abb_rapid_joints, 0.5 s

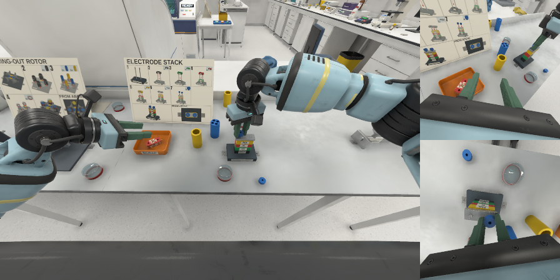R joints 117 26 -94 89 -87 88 -137, 534 -112 130, 1 0 -100, -34 94 -1, 22. L joints 48 53 -16 128 -110 65 0, 496 218 180, 57 -59 -57, -72 -70 0, 48. Torso joints 441. Base. Head 0 49. Camera 173 0 500, 66 0 -75, 0 -100 0
T_ROB_R: MoveAbsJ [117.3,26.0,-94.4,89.1,-86.6,87.5,-137.2], vmax, fine, tool0;
T_ROB_R: g_MoveTo 22.2;
T_ROB_L: MoveAbsJ [48.3,53.2,-15.7,127.7,-109.9,65.1,0.0], vmax, fine, tool0;
T_ROB_L: g_MoveTo 47.7;
Set_torso [440.5];
Set_base [0.0,0.0,0.0];
Set_head [0.0,48.7];

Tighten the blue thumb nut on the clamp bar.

T_ROB_R: MoveAbsJ [118.4,25.9,-95.7,89.1,-85.3,86.6,-74.5], vmax, fine, tool0;
T_ROB_R: g_MoveTo 0.0;
T_ROB_L: MoveAbsJ [48.4,53.3,-15.6,127.9,-109.8,65.2,0.1], vmax, fine, tool0;
Set_torso [439.7];
